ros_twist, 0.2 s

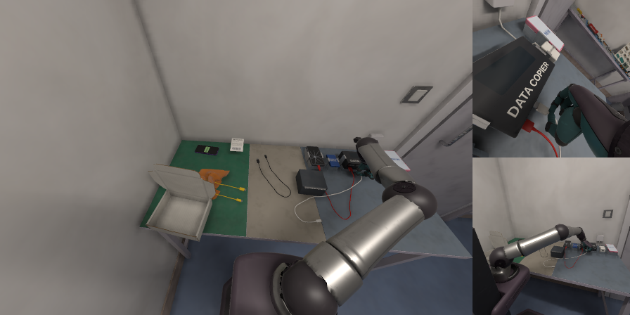R 591 -460 37, -6 9 -99, -1 -100 -9, 0, tips 17 39 107, 19 52 109, 7 45 63, -10 43 56, -21 41 51. Base. Camera 22 159 729, 68 7 -73, 10 -100 0

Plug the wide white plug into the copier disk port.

twist: {linear: {x: 0.022, y: -0.001, z: -0.002}, angular: {x: 0.00, y: 0.00, z: 0.00}}
gripper: {position: 0.000}
thumb: {thumb_x: 0.000, thumb_y: 0.000, thumb_z: 0.000}
index: {index_x: 0.000, index_y: 0.000, index_z: 0.000}
middle: {middle_x: 0.000, middle_y: 0.000, middle_z: 0.000}
ring: {ring_x: 0.000, ring_y: 0.000, ring_z: 0.000}
little: {little_x: 0.000, little_y: 0.000, little_z: 0.000}
cmd_vel: {linear: {x: 0.000, y: 0.000}, angular: {z: 0.00}}
